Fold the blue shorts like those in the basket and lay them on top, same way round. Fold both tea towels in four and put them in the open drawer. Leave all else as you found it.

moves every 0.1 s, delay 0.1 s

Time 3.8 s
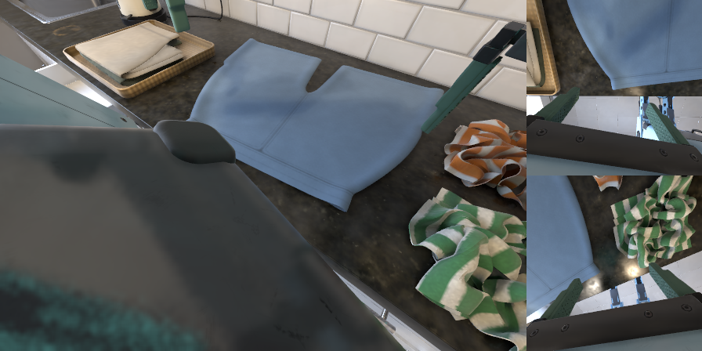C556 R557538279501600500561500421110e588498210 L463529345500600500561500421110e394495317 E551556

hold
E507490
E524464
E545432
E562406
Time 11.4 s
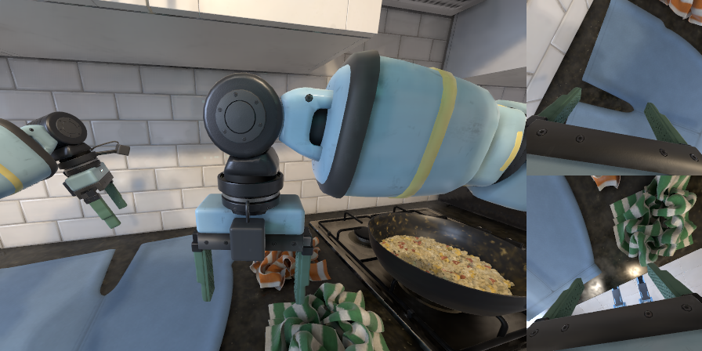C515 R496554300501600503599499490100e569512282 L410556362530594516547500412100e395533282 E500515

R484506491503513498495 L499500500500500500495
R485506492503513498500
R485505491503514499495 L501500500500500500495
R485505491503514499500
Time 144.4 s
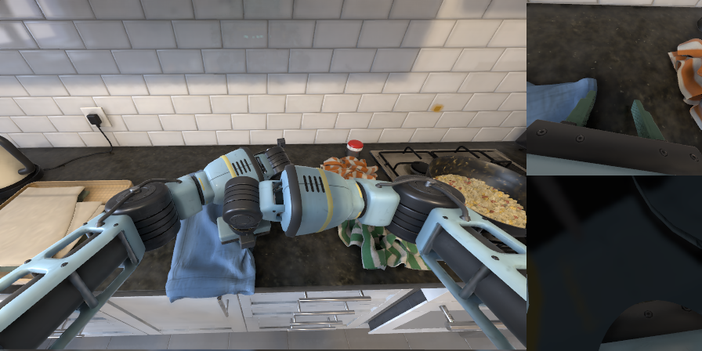C542 R489621319495598520597500524003e569568303 L522622383522577560594500465060e449572303 E500542

hold
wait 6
L496496502
L493491503
L491489504
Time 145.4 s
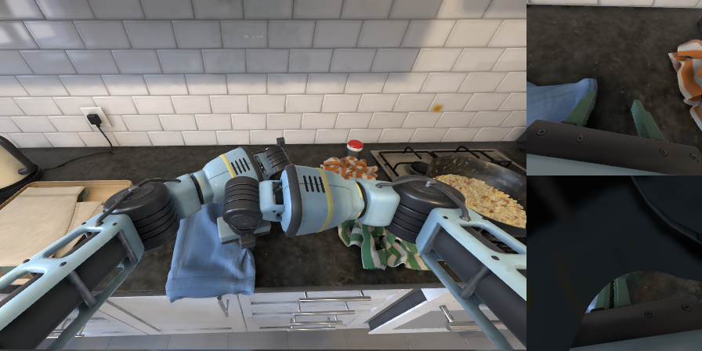C542 R489621319495598520597500524003e569568303 L520620383522577560594500465060e447571303 E500542

L492490503
L491490503
L491489504500500499500
L492489504
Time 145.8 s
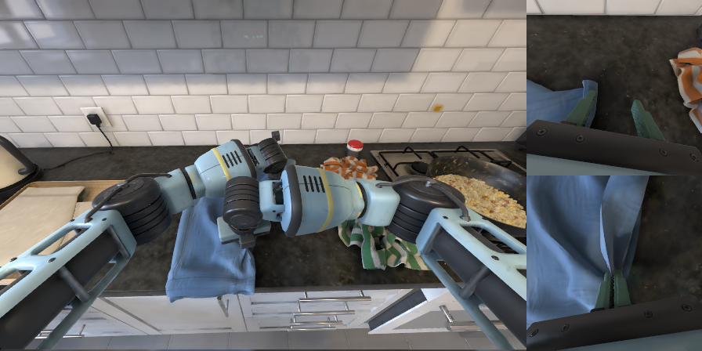C542 R489621319495598520597500524003e569568303 L517615385523577560594500465060e443569304 E500542

L492490504
L495494502
hold
hold
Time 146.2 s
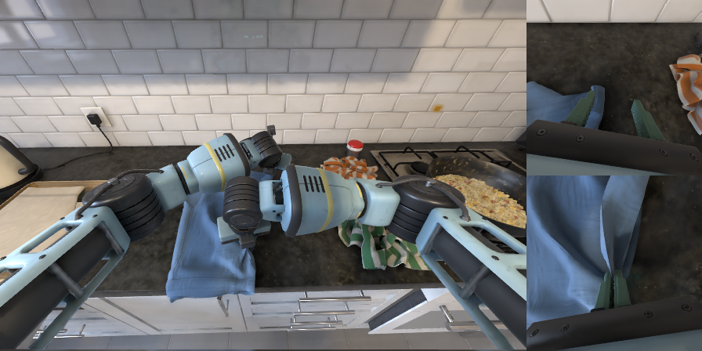C542 R489621319495598520597500524003e569568303 L514612386523576560594499465060e441568305 E500542

hold
L494501500500500500504
L488501500500500501508
R500500500 L485502500
L488503500500500500503e488498500
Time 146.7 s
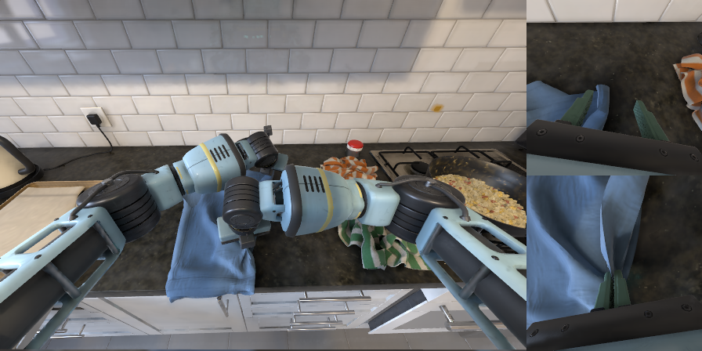C542 R489621319495598520597500524003e569568303 L510613386523577560593500465068e438568305 E500542

L491503501e491498500
L495503500
L497507500
L499510500
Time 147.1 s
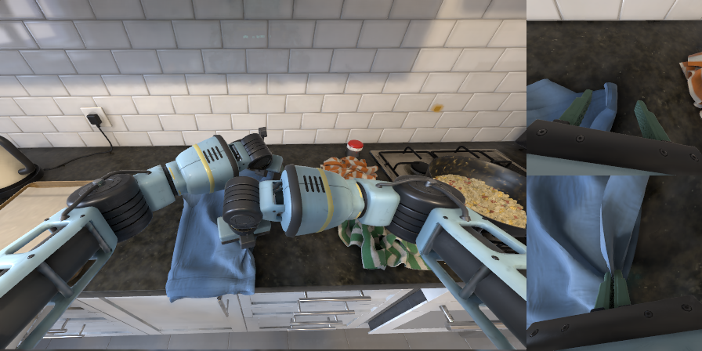C542 R489621319495598520597500524003e569568303 L507615386523577560594500465071e435569305 E500542

L500513500
L500515500
L500512500
L500509500
